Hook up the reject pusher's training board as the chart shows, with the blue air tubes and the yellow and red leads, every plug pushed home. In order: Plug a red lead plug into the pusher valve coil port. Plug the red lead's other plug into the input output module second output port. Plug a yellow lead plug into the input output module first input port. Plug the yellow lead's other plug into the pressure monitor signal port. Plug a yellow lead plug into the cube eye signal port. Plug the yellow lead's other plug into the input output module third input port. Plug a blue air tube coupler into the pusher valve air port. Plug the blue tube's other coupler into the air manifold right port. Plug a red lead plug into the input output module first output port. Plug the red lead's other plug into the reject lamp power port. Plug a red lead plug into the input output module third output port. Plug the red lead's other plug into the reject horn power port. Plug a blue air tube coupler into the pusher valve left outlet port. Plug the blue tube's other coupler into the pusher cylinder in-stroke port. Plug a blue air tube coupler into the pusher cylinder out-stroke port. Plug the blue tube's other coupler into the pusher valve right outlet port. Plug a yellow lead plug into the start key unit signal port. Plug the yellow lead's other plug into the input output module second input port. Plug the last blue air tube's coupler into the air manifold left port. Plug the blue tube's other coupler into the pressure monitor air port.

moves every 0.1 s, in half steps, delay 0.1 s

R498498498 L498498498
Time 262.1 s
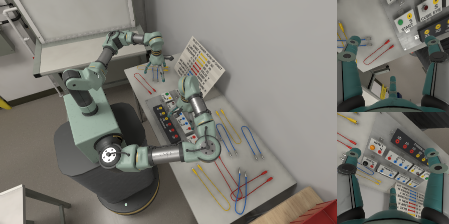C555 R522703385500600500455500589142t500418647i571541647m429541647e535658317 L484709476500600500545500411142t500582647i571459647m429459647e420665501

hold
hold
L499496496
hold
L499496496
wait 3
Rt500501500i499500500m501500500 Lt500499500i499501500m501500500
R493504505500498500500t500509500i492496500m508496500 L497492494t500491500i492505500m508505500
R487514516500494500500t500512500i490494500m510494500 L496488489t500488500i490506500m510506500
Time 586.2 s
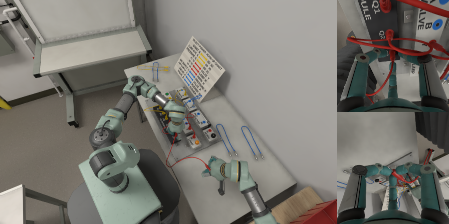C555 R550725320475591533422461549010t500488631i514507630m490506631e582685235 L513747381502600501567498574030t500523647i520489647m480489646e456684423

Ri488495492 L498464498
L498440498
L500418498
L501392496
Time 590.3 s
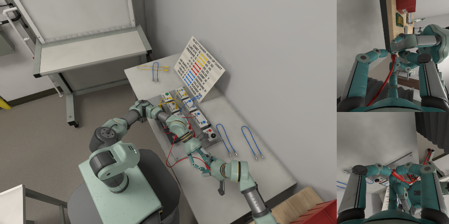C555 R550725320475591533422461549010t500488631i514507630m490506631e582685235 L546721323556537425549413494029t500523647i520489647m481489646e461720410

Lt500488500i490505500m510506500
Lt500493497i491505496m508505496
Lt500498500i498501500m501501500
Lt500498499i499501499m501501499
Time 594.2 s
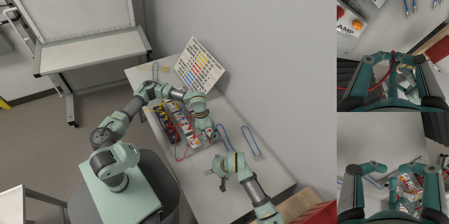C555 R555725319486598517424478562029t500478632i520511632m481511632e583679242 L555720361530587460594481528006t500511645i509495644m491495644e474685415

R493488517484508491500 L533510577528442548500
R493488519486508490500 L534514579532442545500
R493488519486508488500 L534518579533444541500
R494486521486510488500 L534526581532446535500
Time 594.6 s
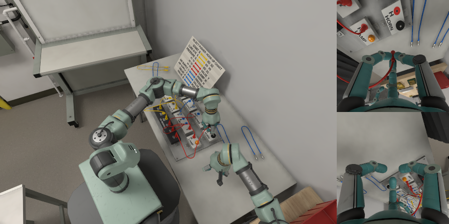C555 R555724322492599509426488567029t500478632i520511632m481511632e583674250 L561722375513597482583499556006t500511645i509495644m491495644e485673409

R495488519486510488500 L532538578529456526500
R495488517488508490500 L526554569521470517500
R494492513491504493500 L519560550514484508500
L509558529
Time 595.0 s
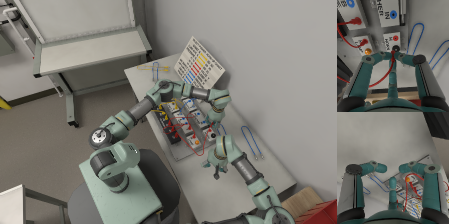C555 R555722325499600502430498571029t500478632i520511632m481511632e582669259 L566729388500600498567501575006t500511645i509495644m491495644e494669400

R496496503 L502544512
L498526502
L498510498
hold
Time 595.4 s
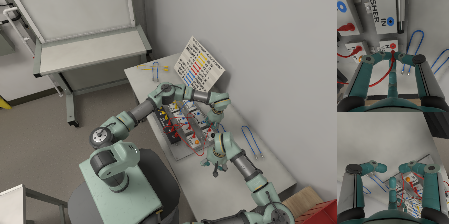C555 R554722326500600500430500571029t500478632i520511632m481511632e582668262 L567737390500600500565500576006t500511645i509495644m491495644e496674399

hold
hold
L498506498
L496514499502500502500
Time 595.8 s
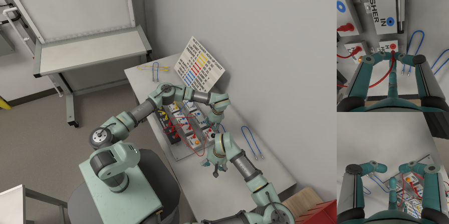C555 R554722326500600500430500571029t500478632i520511632m481511632e582668261 L567737390500600500566500576006t500511645i509495644m491495644e496674399

L496524499
L496526499
L498524498
L498518498
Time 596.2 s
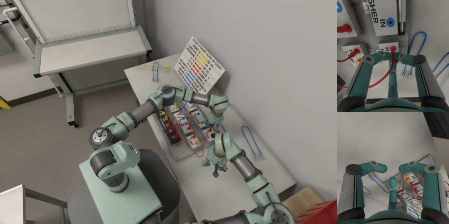C555 R554722326500600500430500571029t500478632i520511632m481511632e582668261 L567741390499600501566499576006t500511645i509495644m491495644e497676398

L497512496i473518476m527517477
L497510496
L499508494
L499506496
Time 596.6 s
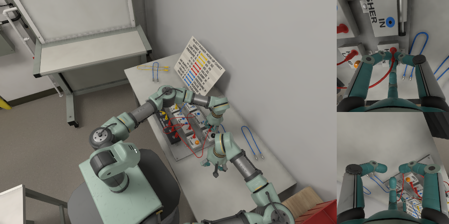C555 R554722326500600500430500571029t500478632i520511632m481511632e582668261 L567744390499600501566499576006t500512645i509495644m491495644e497678398

L498508498
L496508499
L496508499
hold
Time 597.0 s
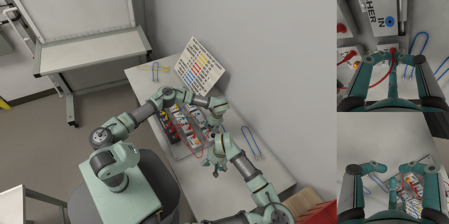C555 R554722326500600500430500571029t500478632i520511632m481511632e582668261 L567745390500600502565499576006t500512645i509495644m491495644e497679398

hold
hold
L496506499
L496512499
L496518499
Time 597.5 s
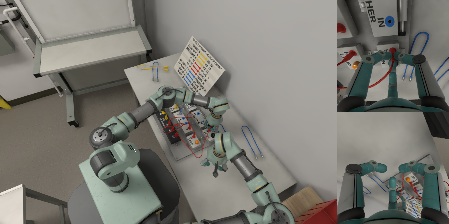C555 R554722326500600500430500571029t500478632i520511632m481511632e582668261 L567745390499600502566499576006t500512645i509495644m491495644e497679398

L496522499
L498526498
L496530499
Li472516477m528516477
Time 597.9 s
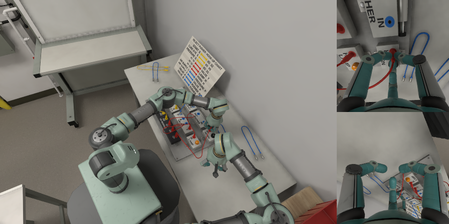C555 R554722326500600500430500571029t500478632i520511632m481511632e582668261 L567746390500600502565499576006t500511645i509495644m491495643e497680398

L496522499
hold
hold
L496510499
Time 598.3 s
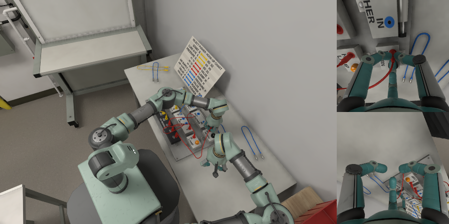C555 R554722326500600500430500571029t500478632i520511632m481511632e582668262 L567747390500600502565499576006t500511645i509494644m491495643e497681398

L496500499t500481489i478513484m522513484
L496498499t500493497i492505496m508505496
Lt500501500i501500500m499500500
Lt500502500i501499500m499499500
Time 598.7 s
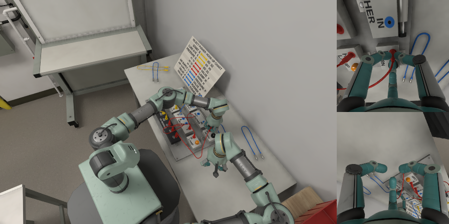C555 R555722326500600500430500571029t500478632i520511632m481511632e582668262 L567747390499600501566499576007t500512645i510494644m490494644e497680398

Lt500503499i502499499m498499499
Lt500503500i503498500m497498500
Lt500507500i506496501m493496501
Lt500506501i506497502m494496502
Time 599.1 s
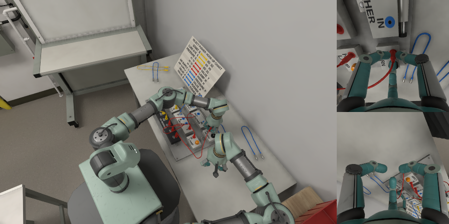C555 R555722326500600500430500571029t500478632i520511632m481511632e582668261 L567747390499600501566499576015t500516645i513492644m487492644e497680398

L498496498i505497502m495497502
Lt500502501
Lm498499501
hold
L498492498
L498476498
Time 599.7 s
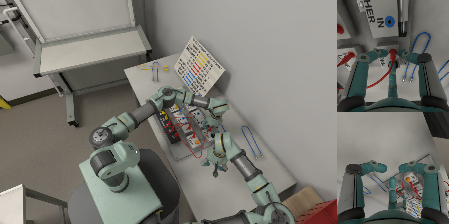C555 R554722326500600500430500571029t500478632i520511632m481511632e582668261 L567747390499600501566499576028t500522646i519489646m481489646e497680398

L498454498
L496422499
R504496497500502500500 L495396497
R535492490500504500500 L495394481
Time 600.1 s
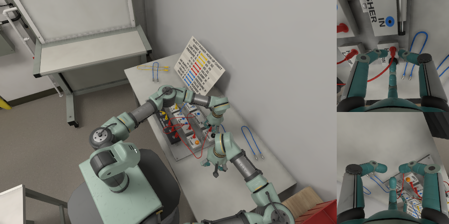C555 R555722326500600500430500571029t500478632i520511632m481511632e582668261 L567741390499600501565499576028t500522646i519489646m481489646e497676398

R572488482500506500500 L493404461
R611494471500510500500 L492424439
R636504463500512498500 L492434426
R647514461500512498500 L491442422
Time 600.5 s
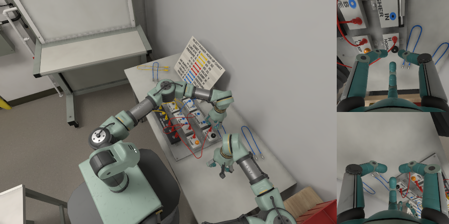C555 R564721324499600500432500573029t500478632i520511632m481511632e582667256 L566725385500600501565499576028t500522646i519489646m481489646e497666397

R651518460500512498500 L491444420498500500500
R644520461500512498500 L489448425
R634522463500512498500 L490450429498500498500
R614522468500510498500 L490458439
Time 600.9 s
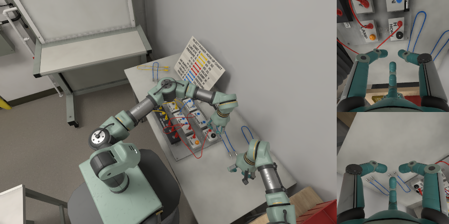C555 R589724317499600500437500578029t500478632i520511632m481511632e583667247 L565716372499600501566499576028t500522646i519489646m481489646e498660394

R593520476500508498500 L492464451
R566514483 L492474465498500500500
R543510489500504498500 L494482477
R521504494 L494490489
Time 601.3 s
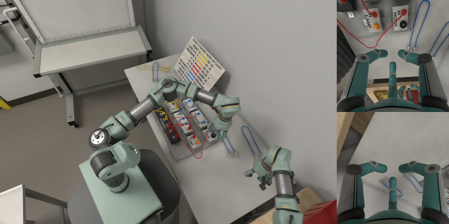C555 R606728313499600500441500581029t500478632i520511632m481511632e583669246 L565710363500600501565499576028t500522646i519489646m481489646e500656391

R508500499
L496496499
hold
hold
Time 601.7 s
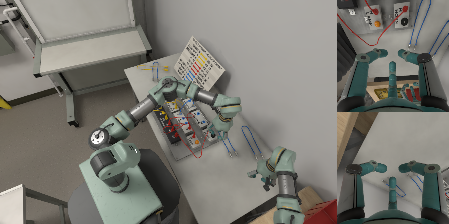C555 R610729312500600500442500582029t500478632i520511632m481511632e583669246 L564709361500600500566500576028t500522646i519489646m481489646e500656391

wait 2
R496496503
L494498503
hold
R496496501
hold
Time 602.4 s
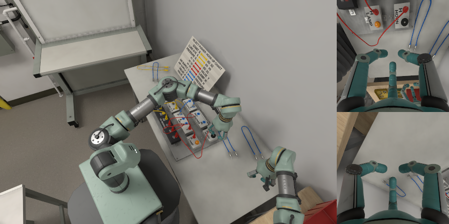C555 R610729312500600500442500582029t500478632i520511632m481511632e583669247 L564709362500600500566500576028t500522646i519489646m481489646e500656391

hold
B501504505
B504514519
B506526536
B508535549
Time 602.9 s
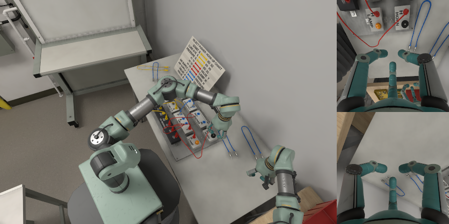C555 R609729316500600500441499580029t500478632i520511632m481511632e583669251 L562709364499600501564500577028t500522646i519489646m481489646e497656394

L490500514 B508537550
B507530540
B504516522
hold
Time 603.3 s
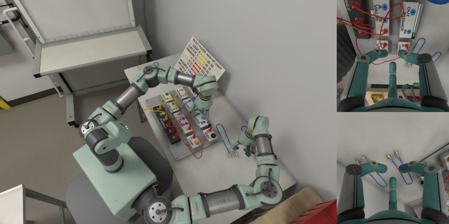C555 R596728353500600499430501572029t500478632i520511632m481511632e581669282 L543710395500600499553501585028t500522646i519489646m481489646e476656412

hold
hold
hold
hold
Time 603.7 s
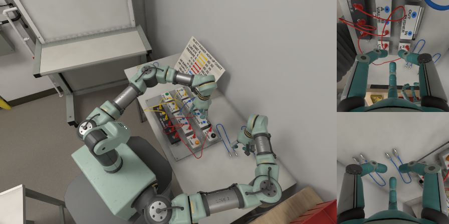C555 R597729351500600500430500571029t500478632i520511632m481511632e581669283 L544709392500600501553500585028t500522646i519489646m481489646e475656413

hold
hold
hold
hold
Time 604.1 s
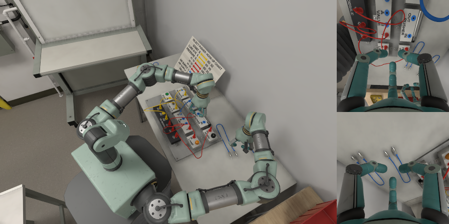C555 R596728354500600499430501571029t500478632i520511632m481511632e580669284 L543709396500600500552500585028t500522646i519489646m481489646e475656413

hold
hold
hold
R496508501500496500500
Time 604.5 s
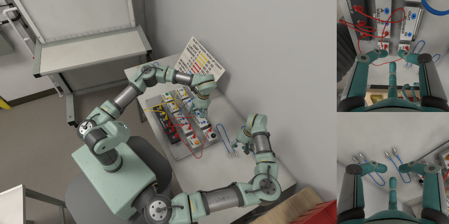C555 R596728353500600500430500571029t500478632i520511632m481511632e581669284 L543709394500600500552500585028t500522646i519489646m481489646e475656413

R498524498500494500500
R497554496500488500500
R496580499500484500500
R496604501500480500500
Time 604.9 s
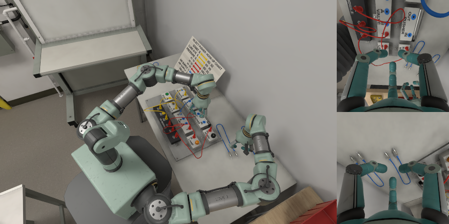C555 R596732353500600500428500569029t500478632i520511632m481511632e581672284 L543709395500600500552500585028t500522646i519489646m481489646e475656413

R496614501500482498500
R496612501
R496600499502494498500
R496582499
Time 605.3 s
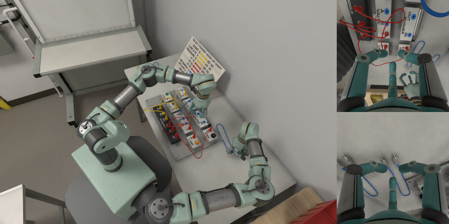C555 R596750353500600499421501561029t500478632i520511632m481511632e581682285 L543709395500600500552500585028t500522646i519489646m481489646e475656413

R498566498
R498548498
R496532499500500500500
R496518499
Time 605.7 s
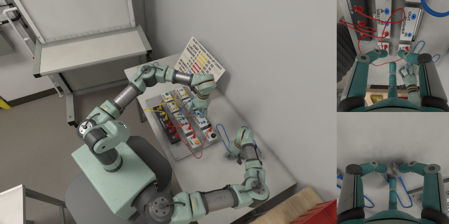C555 R596763353500600500420500561029t500478632i520511632m481511632e580689286 L543709394500600500552500585028t500522646i519489646m481489646e475656413

hold
Ri500500501
Rt500504501i497499501m503498501
Rt500505501i497498501
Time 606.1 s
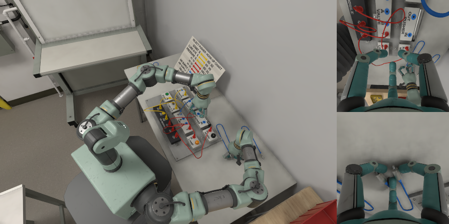C555 R596765353500600500420500561029t500478632i520511632m481511632e579691286 L543709394500600500552500585028t500522646i519489646m481489646e475656413

Ri496498501m504498501
Rt500503500i496498500m504498500
Rt500503500i501500500m504498500
Rt500503500m504498500
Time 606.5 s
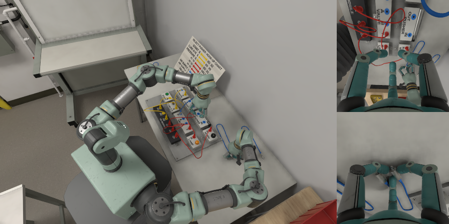C555 R596765353500600500420500561020t500483632i516509632m484509632e579691286 L543709395500600500552500585028t500522646i519489646m481489646e475656413

Rt500503501m499501501
Rt500503501
Rt500499500i500500501m501500500
Rt500501499i495498498m505497498
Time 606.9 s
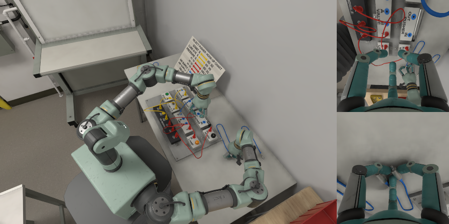C555 R596765353500600500420500561017t500487632i517510632m486508632e579691286 L543709394500600500552500585028t500522646i519489646m481489646e475656413

Rt500503497i491495495m509495494
R496502499t500506496i489494494m510495493
Ri491495495m508497495
Rt500504498m505500499
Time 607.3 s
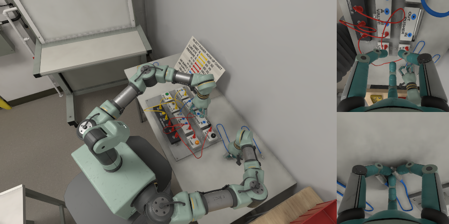C555 R596765353500600500420500561011t500488630i516509630m490503629e579691286 L543709394500600500552500585028t500522646i519489646m481489646e475656413

Ri492494496m505501499
hold
Rm505502498
Ri492494495
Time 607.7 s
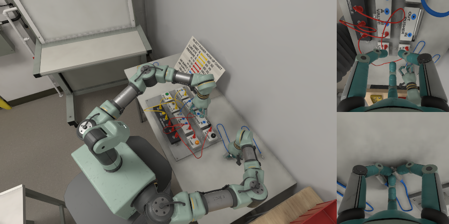C555 R596765353500600500420500561010t500489630i516509630m491503629e579691286 L543709394500600500552500585028t500522646i519489646m481489646e475656413

hold
R498496498
R498490498
R498482498
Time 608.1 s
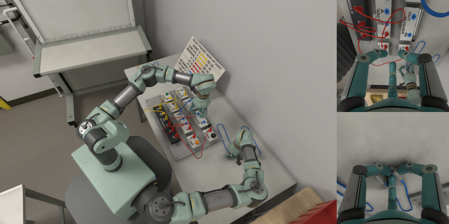C555 R596765353500600500420500561010t500489630i516509631m491503629e579691286 L543709395500600500552500585028t500522646i519489646m481489646e475656413

R496474501i491492494m505502499
R496460501
R496444501 L498496498500502498500
R499426504m505502498 L504496497495512493500
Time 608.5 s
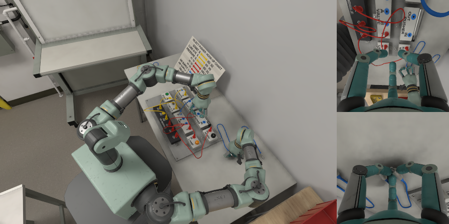C555 R596761353500600500420500561010t500489630i516508631m491504630e580689285 L543709395500600500552500585028t500522646i519489646m481489646e475656413

R502412510502498500500t500501499i493494496m501504501 L518494497489532482500
R503412518504496501500 L532492495482550468500
R506422523511492502500i493495495 L542490495479564459500
R507438527515490504500m502502499 L548490494480570453500
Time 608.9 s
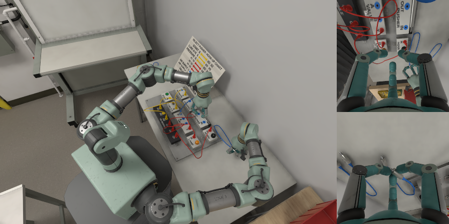C555 R597748355500600502420499560012t500488631i516507631m491506631e580682285 L547709394510599493567499574028t500522646i519489646m481489646e473658415

R509450527517488503500 L550492494483572448500
R508460525519486503500 L551494491486570443500
R508466525520486501500 L551496491492568439500
R509472527522484500500 L553500491495564436500
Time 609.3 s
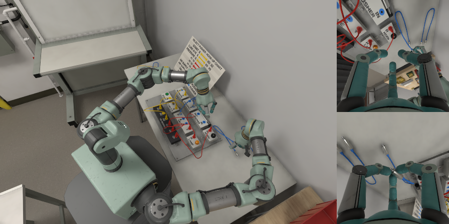C555 R598740360498599511416492553012t500488630i516507631m490506631e581679285 L557707392531591474589482542028t500522646i519489646m481489646e470666419

R507476527522484500500 L553502491499562433500
R509478527523484502500 L557506490503558433500
R509482527525484502500 L559508488504556430500
R511482529526484500500 L561512488508550428500
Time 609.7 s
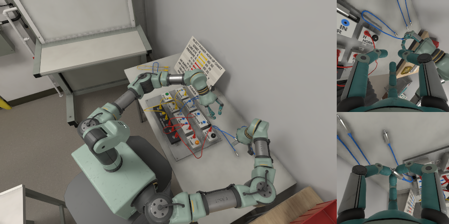C555 R600737365495597523411485544012t500488630i516507631m490506631e581679284 L567708390551576459585449510028t500522646i519489646m481489646e468678422

R509486529528484499500 L564518485510546425500
R509486529528482497500 L568528484514540427500
R509488529528482497500i492496495m502500499 L572538480515534431500
R509490527526484498500 L571550478512526441500
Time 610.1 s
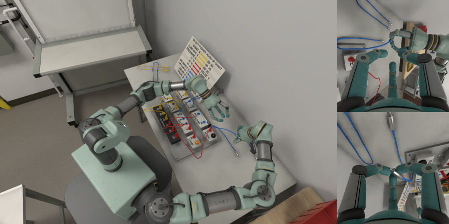C555 R602735370493592537408480532012t500488630i516507631m490506631e581682282 L579711387565554447557419486028t500522646i519489646m481489646e470692418

R508494523524486498500 L565562477509516458500
R505494517518490499500 L551566477506508475500
R502496510512494498500 L535560482
L520544486
